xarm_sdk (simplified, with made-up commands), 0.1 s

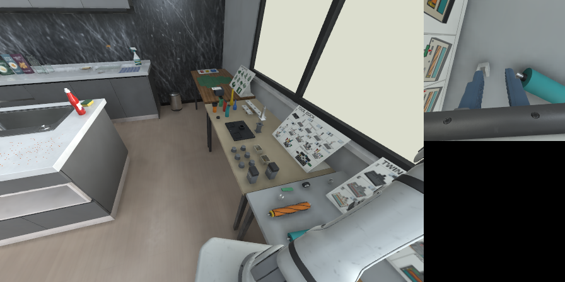R 302 -404 62, 0 0 -100, -76 65 0, 28. Base. Camera 8 160 735, 74 9 -66, 12 -99 0
arm.set_servo_cartesian([302.2, -404.2, 62.1, 179.8, -0.1, -130.9])
arm.set_gripper_position(220)
base.move(0.0, 0.0, 0.0)

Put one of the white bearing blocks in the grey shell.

arm.set_servo_cartesian([321.5, -410.1, 60.7, 180.1, -0.1, -129.2])
base.move(-0.1, 0.0, 0.0)
